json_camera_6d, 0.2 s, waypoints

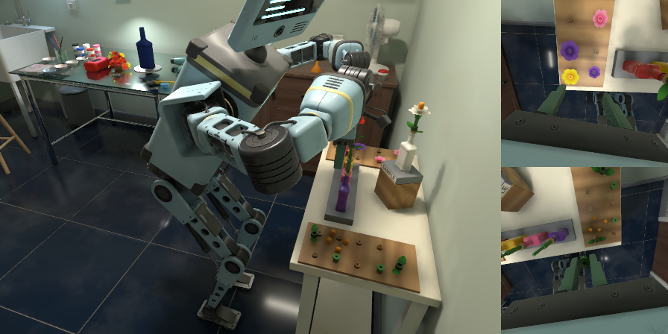R 228 -15 870, -2 84 54, -26 52 -82, 20. L 368 -191 1278, -1 84 54, -49 47 -74, 67. Base. Camera 1479, 1 -84 -55
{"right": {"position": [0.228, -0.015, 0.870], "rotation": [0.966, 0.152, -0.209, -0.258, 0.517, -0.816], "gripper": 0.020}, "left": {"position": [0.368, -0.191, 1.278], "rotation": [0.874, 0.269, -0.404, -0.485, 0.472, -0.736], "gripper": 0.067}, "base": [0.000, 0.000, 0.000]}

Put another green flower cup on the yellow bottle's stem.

{"right": {"position": [0.248, -0.060, 0.888], "rotation": [0.966, 0.150, -0.211, -0.258, 0.510, -0.820], "gripper": 0.015}, "left": {"position": [0.369, -0.164, 1.320], "rotation": [0.910, 0.231, -0.345, -0.415, 0.492, -0.765], "gripper": 0.067}, "base": [0.000, 0.000, 0.000]}
